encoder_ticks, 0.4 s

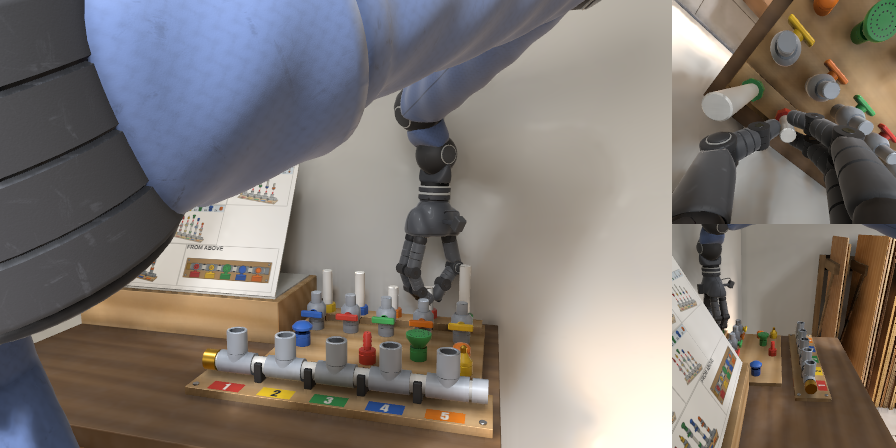R joints 115 19 -125 81 -68 28 6, 895 -125 900, -2 2 -100, -81 59 3, 7, tips 0 -16 176, 15 13 177, -15 15 178. Torso joints 568. Camera -35 -471 1168, 85 51 -14, 51 -86 -1
3353,2269,630,2971,1278,2369,2118,7,0,-16,176,15,13,177,-15,15,178,568

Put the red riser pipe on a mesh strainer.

3401,2265,615,2995,1278,2406,2003,0,0,-4,172,15,5,174,-15,4,174,568
